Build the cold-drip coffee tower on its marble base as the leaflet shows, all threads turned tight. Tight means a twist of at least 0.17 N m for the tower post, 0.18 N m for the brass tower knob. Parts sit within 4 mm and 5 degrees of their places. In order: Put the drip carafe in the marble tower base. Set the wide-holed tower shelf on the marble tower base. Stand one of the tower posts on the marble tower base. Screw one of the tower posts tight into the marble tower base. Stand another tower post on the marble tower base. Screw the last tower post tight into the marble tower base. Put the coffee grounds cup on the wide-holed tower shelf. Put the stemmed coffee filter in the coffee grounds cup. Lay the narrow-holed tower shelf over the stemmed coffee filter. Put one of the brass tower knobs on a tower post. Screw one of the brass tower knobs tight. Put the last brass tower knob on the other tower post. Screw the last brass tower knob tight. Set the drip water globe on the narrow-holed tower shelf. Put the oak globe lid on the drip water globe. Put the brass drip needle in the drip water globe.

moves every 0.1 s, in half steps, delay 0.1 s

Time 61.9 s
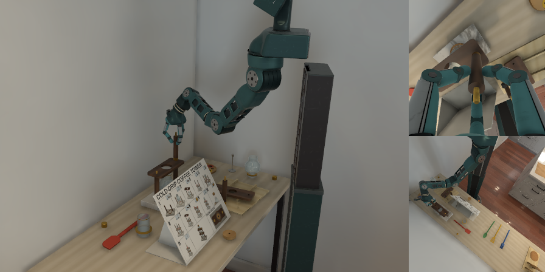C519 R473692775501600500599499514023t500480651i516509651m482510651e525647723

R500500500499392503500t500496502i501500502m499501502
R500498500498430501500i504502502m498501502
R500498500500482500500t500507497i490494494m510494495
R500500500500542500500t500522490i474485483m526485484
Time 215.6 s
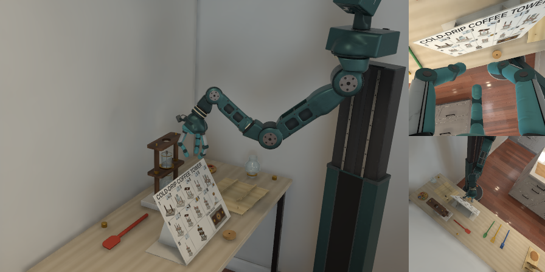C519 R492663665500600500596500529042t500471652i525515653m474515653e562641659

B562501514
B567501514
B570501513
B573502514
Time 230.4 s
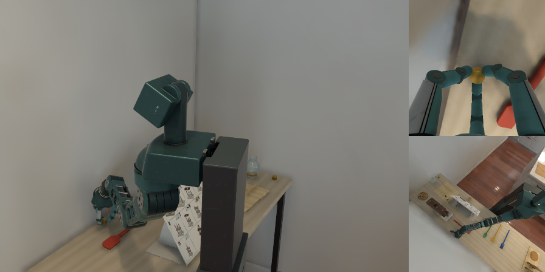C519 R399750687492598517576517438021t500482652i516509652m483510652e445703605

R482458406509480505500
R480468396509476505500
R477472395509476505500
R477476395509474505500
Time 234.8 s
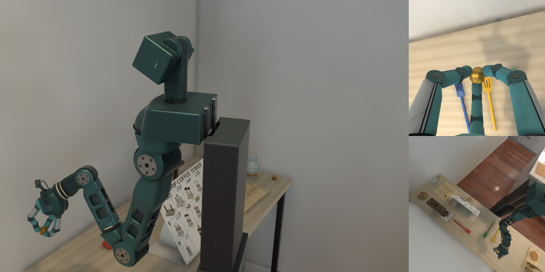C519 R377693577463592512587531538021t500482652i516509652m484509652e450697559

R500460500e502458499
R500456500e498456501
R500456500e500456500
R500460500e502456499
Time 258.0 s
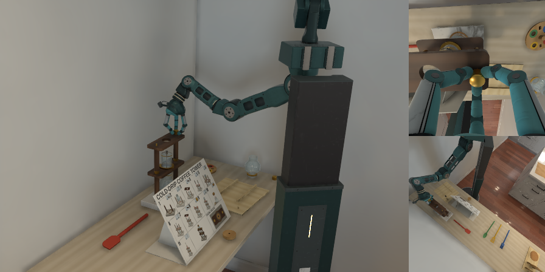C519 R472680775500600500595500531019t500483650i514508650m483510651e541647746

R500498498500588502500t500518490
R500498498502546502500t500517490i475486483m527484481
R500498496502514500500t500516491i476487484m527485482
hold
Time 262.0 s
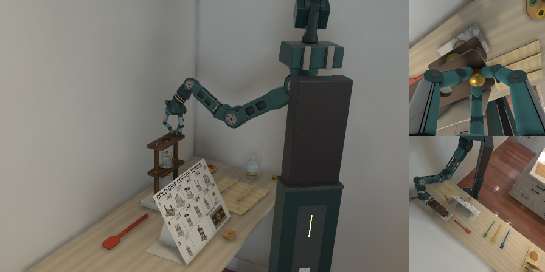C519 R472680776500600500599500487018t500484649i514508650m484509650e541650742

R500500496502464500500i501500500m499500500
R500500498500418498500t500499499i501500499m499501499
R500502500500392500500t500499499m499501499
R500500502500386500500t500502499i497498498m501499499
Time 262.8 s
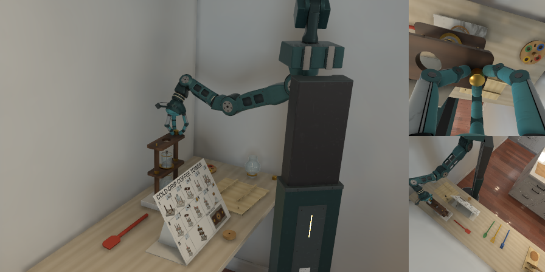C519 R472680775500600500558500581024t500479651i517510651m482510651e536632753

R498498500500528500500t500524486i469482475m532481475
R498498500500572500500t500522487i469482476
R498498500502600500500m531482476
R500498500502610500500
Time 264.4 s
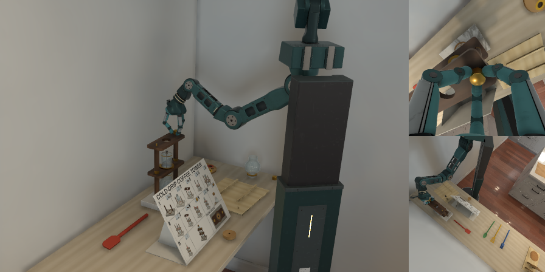C519 R472680775500600500599500511023t500481650i517510651m482510651e541648745

R500500500500388500500t500502499i498499499m502499499
R500500500498390500500i497498499m503498499
R500498500498396500500t500497502i498499500m501499500
R500498500498432502500t500506498i487492493m514492493
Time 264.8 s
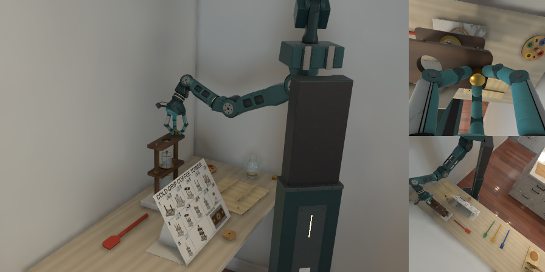C519 R472680775500600500563500578023t500481650i517510651m482510651e536634752

R500500500500476502500t500517491i475485483m526485483
R500500500500532500500t500523487i469482476m532481476
R498500500500576500500
R498498500500600500500
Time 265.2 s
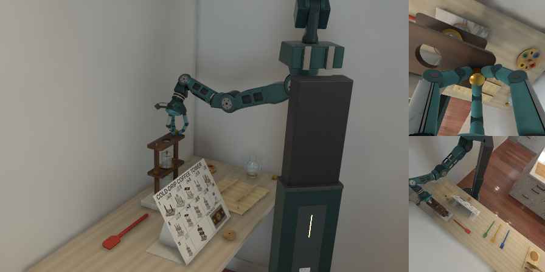C519 R472680775500600500573500569018t500483649i515509650m484509650e538638751

R500498500502608500500
R500498500500614500500
R500498500500612502500t500518489i472484479m528484480
R500498500500580502500t500509496i486492493m514492493
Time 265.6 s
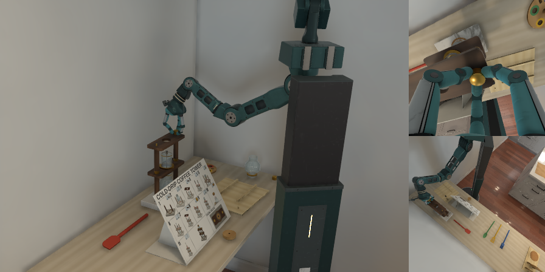C519 R472680775500600500600500498018t500483649i515509650m484509650e541649743

Rt500499500i500500501m500500501
R500498500500476500500i501500500m499500500
R500500500500426498500t500499499i501501499m499501499
R500502500500396498500t500499500
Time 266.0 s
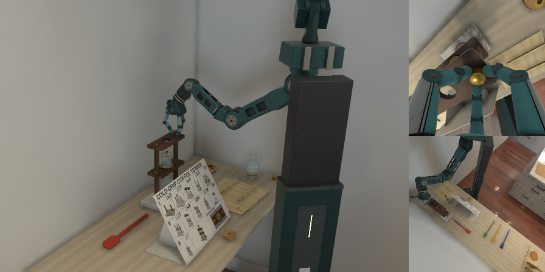C519 R472680775500600500600500505023t500481650i517510651m482510651e541649744

R500500500500386500500t500495503i503502502m497502502
R500500500498388502500t500496502i499500500m500500501
R500498500498392502500t500505498i490494496m510494496
R500498500500420502500t500516493i479488488m521488488
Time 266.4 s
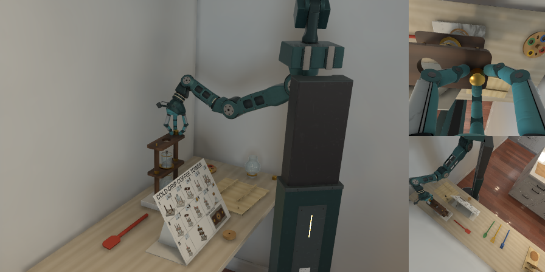C519 R472680775500600500567500575025t500479651i517510651m482510651e537636751

R498498500500462500500t500501502i503502502m498501502
R498498498500516500500t500502500i494497498m506497498
R498500498500564500500t500513493i480489488m520488488
R500502500500596500500t500520488i473485481m528484480
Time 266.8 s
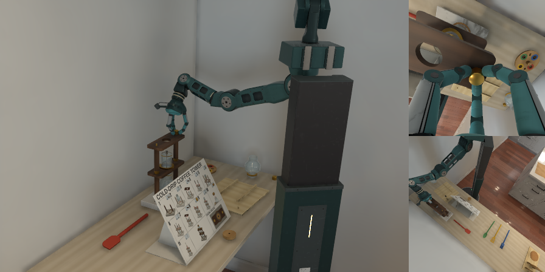C519 R472680775500600500569500573020t500482651i515509651m484509651e537636751

R498500498500608500500m528484481
R498498498500614500500t500520489i474485482m528484480
R498498498502614502500t500521488i473485481m529483479
R496498498502594502500t500512494i484491491m517490490
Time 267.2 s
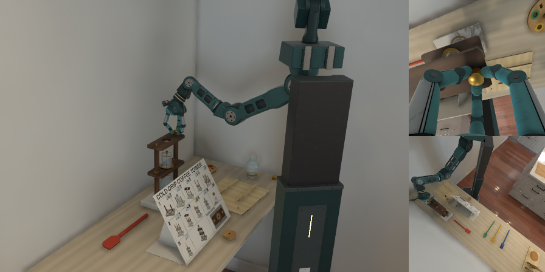C519 R473680776500600500600500504018t500482650i514508650m484509651e541649744

R496498498502552502500t500501499i498499499m502499499
R496498498500496502500t500499500i501500500m499500500
R496500498500440500500t500499500i501500500m499501500
R498500500500404500500t500498500i501500499m499501500
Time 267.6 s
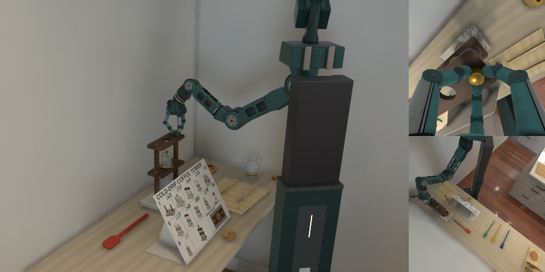C519 R472680775500600500600500500023t500480650i517510651m483510651e541649744

R498500500500390500500t500498500i500500499m498501500
R498498500500388502500t500501500i497498499m501499500
R500498502500390502500t500503500
R500498500498408502500t500500502i503502502m498501501
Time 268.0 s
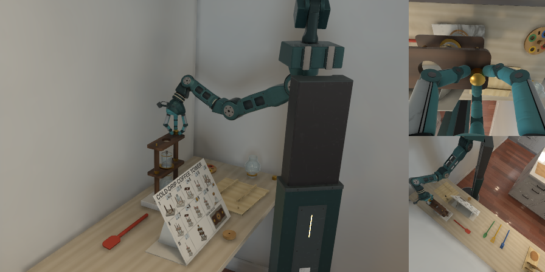C519 R472680775500600500571500571024t500480651i517510651m482510651e538637751

R500498500498448500500t500498501i500500501m501500500
R500500500500500500500t500508496i488493494m514492493
R500502502502552500500t500521489i472484482m528484482
R500502500500588500500t500527484i467481474m534480473
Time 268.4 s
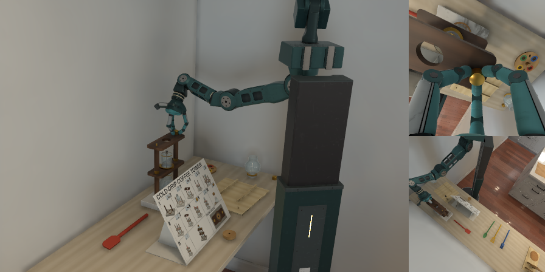C519 R472680775500600500565500576019t500483650i514508650m483510651e537635752

R500500500500604500500t500519490i475486483m528484481
R500498498500610500500t500515492i479488486m525486484
R502498498502612500500t500517491i477487484m526485483
R500498496502602502500t500519490i475486483m528484481
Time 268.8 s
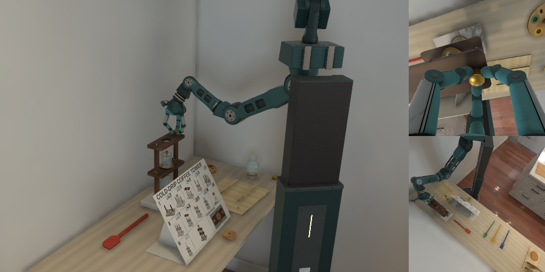C519 R472680776500600500600500510018t500483650i514508650m484509651e541648745

R500498496500564502500i474486482m529483480
R498498496500526500500i475486482
R498498498t500518490i475486483m527484482
Rt500517491i476487484m526485483
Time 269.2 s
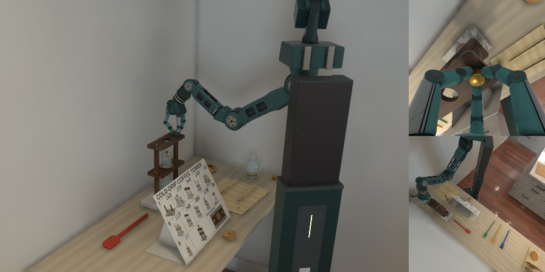C519 R472680776500600500598500480018t500483650i514508650m484509651e541650742

Rt500512494i483491490m519489489
R498498496500498500500t500504499i495497498m506497498
R500498496500486500500t500499500i501500500m499500500
R500500498500448500500t500499500
R500500498500410500500t500499499i501500499m499501499
R500500500500392500500t500498499i501500499m498501499
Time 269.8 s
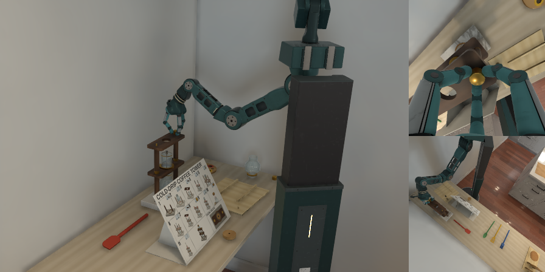C519 R472680775500600500600500504023t500481651i517510651m482510651e541648745

R500500500500388500500t500500499i498499499m500500499
R500500502500390500500t500501500m501500500
R498498500498398500500t500498503i502501502m499501502
R498498500498436500500t500495502i504502502m501500502
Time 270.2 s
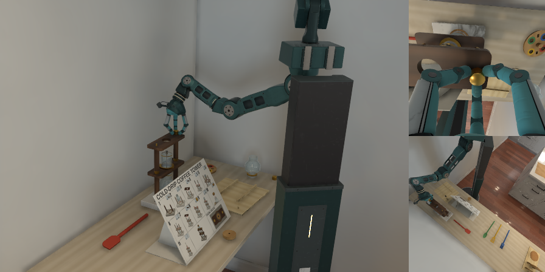C519 R472680775500600500568500573024t500480650i517510651m481511651e536634752

R500498500500482502500t500501499i496498498m504498498
R502502500500538500500t500515493i480489489m520489489
R502500500500580500500t500526486i469482477m531482477
R500500500500602500500t500523487i470483478m531482477
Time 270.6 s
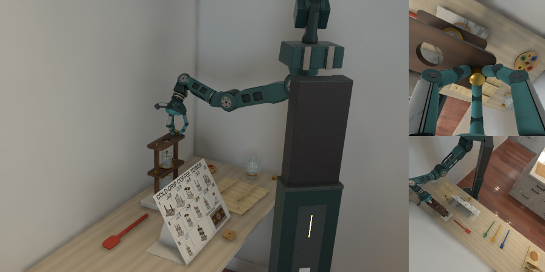C519 R472680775500600500568500574020t500482650i515509650m483510651e538638751

R500498498500610500500t500516491i477487484m524486484
R500498498500612500500t500519490i474485482m527485482
R500498498500610500500t500517491i476486484m525486484
R498498498502576502500t500507496i489494494m511494494
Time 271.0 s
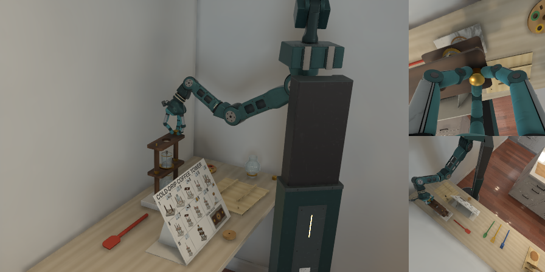C519 R472680775500600500600500505019t500483650i515508650m483510650e541649743

R498498498502530502500t500499500i499500500m500500501
R498498498500470500500i501500500m499500500
R498498498500420498500t500498500i501500500m499501500
R500500500500394498500t500498500i500500499m499501499
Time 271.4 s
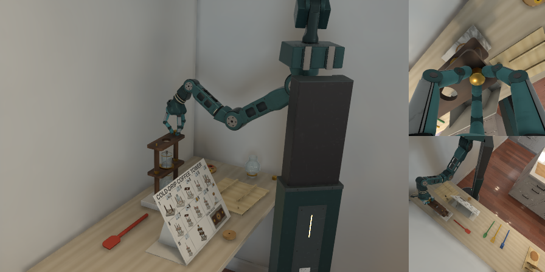C519 R472679775499600500600501498023t500481650i517510651m482510651e541648744

R500500500500388500500t500501500i497498499m501499500
R500500500498388500500t500502500m501499500
R500500500498392500500t500496503i503502502m498501502
R500498500498424502500t500498502i502501501m499501501
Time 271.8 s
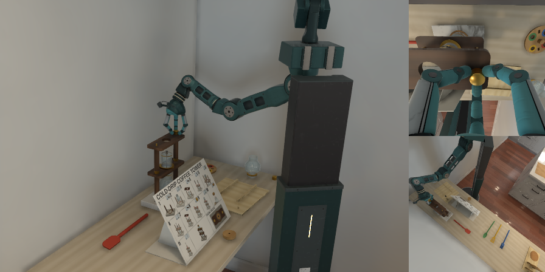C519 R472680775500600500572500569024t500481650i517510651m481511651e537635752

Rt500506498i490494495m511493495
R500500500500522500500t500520490i475485485m526485485
R500500502502568500500t500527484i467481475m534480474
R502500500502598500500t500522487i470483478m532482477
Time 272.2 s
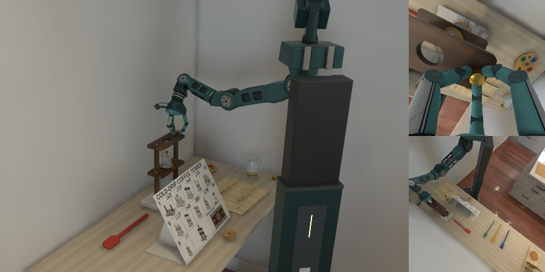C519 R472680775500600500564500577019t500484650i515508650m483510651e537637751

R502498498500608500500t500519489i473484481m529483479
R502498498500612500500t500518490i475486482m527484481
R502498498500612500500t500517491i476486484m526485483
R500498496500588502500t500509496i487493493m514492493
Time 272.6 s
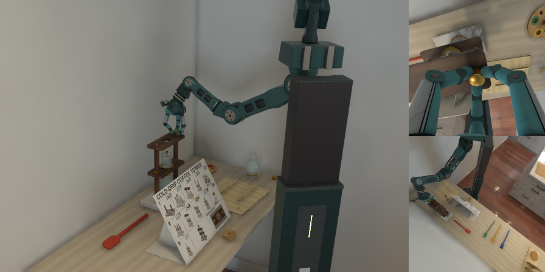C519 R472680776500600500599500511018t500484650i514508650m483510651e541649744

R500498496502544502500t500501500i499500500m501500500
R500498496502488500500t500499500i501500500m499500500
R500500498500434498500t500499499
R500500498500400498500t500499499i500500499m499501499
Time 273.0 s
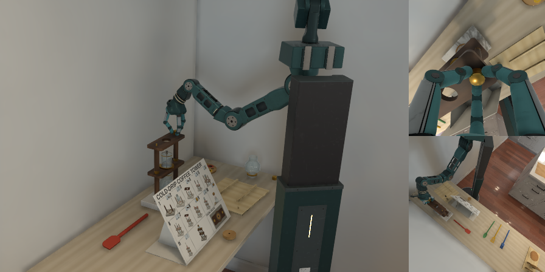C519 R472680775500600500600500493023t500482651i517510651m482510652e541649744

R500500500500388500500t500498499i501500499m498501500
R500500502498388502500t500501500i498499499m500500499
R500498502498390502500m501500500
R500498500500412500500t500500502i503502501m502499501
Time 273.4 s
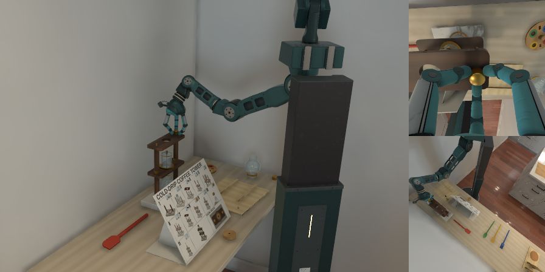C519 R472680775500600500576500565024t500481650i517510651m481511651e537636751

R500498498500454500500t500495502i504502502
R500500500500506500500t500501500i498499500m503498499
R500500502500556500500t500510495i485491493m514492492
R500502502500590500500t500520490i474485484m524486484
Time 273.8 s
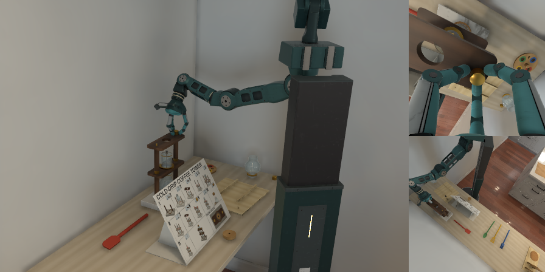C519 R472680775500600500561500580025t500479652i518510651m482510652e537635752

R500500500500606500500t500524486i471483478m530482477
R500498498500612500500t500521488i474485481m528484480
R500498496502612500500t500523487i473484479m530482477
R500496496502600502500t500522487
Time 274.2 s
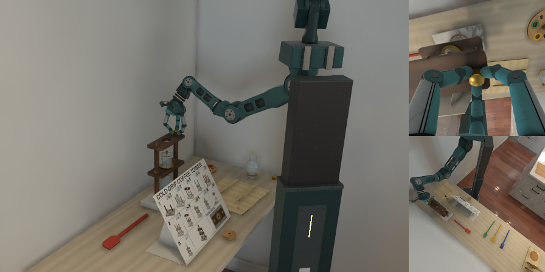C519 R472680776500600500599500517018t500483650i514508650m483510651e541648744

R500496496500560502500
Ri473485480m530483478
hold
R498496496
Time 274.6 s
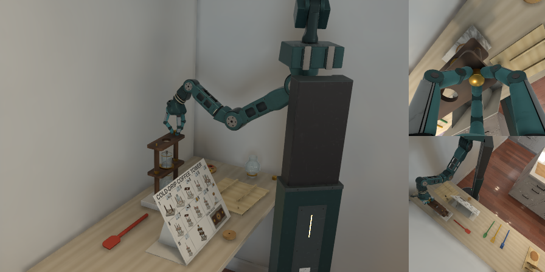C519 R472680776499600500598501480018t500483650i514508650m484510650e542651742

Rt500514492i481490488m521488487
Rt500503499i495497498m505497498
R498496496500484500500t500499500i501500500m499500500
R498498496500444500500t500499500
R500500498500406498500t500499499i501500499m499501499
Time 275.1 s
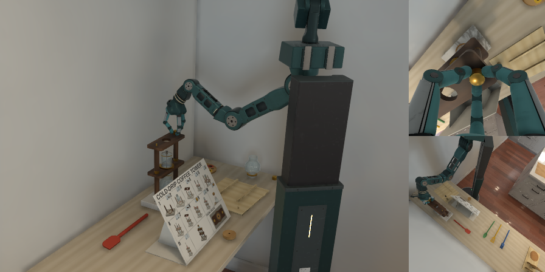C519 R472680775499600500600501496023t500481650i517510651m482510651e541650743

R500500500500388500500t500498500i500500499m498501500
R498498500500388500500t500501500i497498499m501500500
R500498500500390500500t500497502i501500501m497502502
R500498500498402500500t500499501i499499500m501499500
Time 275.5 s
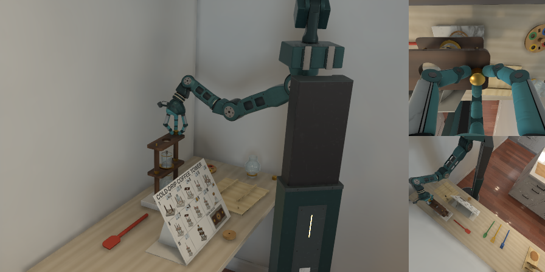C519 R472680775500600501573500568025t500480651i517510651m481511651e538638750

R500498500498440502500t500510496i485491492m516491492
R500500500500488502500t500524487i471483480m530483480
R500502500500542500500t500525485i468481475m533481475
R500500500500582498500
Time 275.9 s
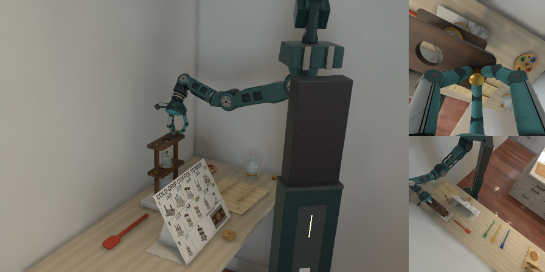C519 R472680775500600500563500578019t500483650i514508650m484510650e537634752

R500498498500604500500i470483477m531482477
R500498498500610502500
R500498498500612502500
R498498498500608500500t500519490i475486483m526485483
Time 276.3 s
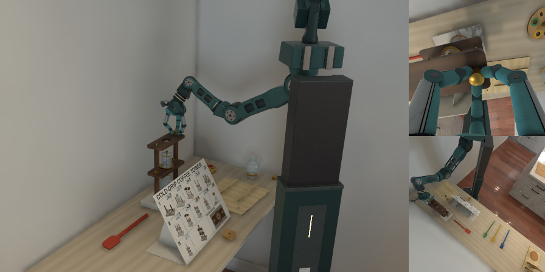C519 R472680776500600500599500514018t500483650i514508650m484509650e541648745

R498498498500574500500t500508497i490494495m511494495
R498498498502524502500t500499500i500500501m500500501
R498498498502464500500i501500500m499500500
R498500498502418498500t500499499i501500499m499501499
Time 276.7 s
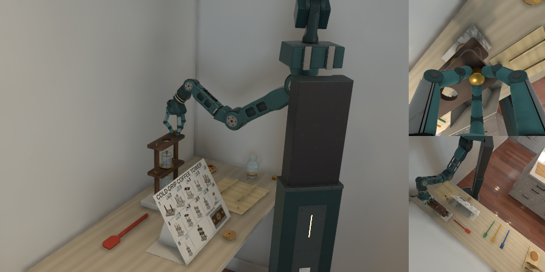C519 R472679775499600500600501492023t500481651i517510651m482510651e541650743

R498502500500392500500t500499499i500500499m499501499
R500500500498386500500t500501499i497498498m501499499
R500498502498390500500t500496503i503502502m498501502
R500498500500394502500t500499501i497498499m503498499
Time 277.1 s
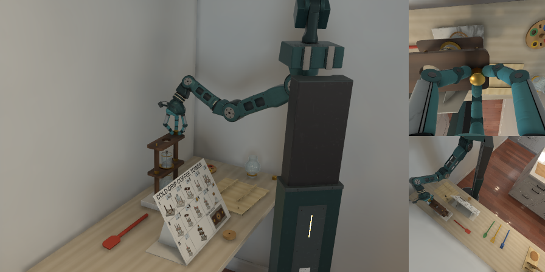C519 R472680775500600500577500564025t500480650i518510651m481511651e538639750

R500498500498428502500t500510496i485491492m515491492
R500500500500472500500t500524488i471483480m529483481
R498498500500528500500t500524486i469482476m531482477
R500498500502572500500t500516492i477487485m524486485
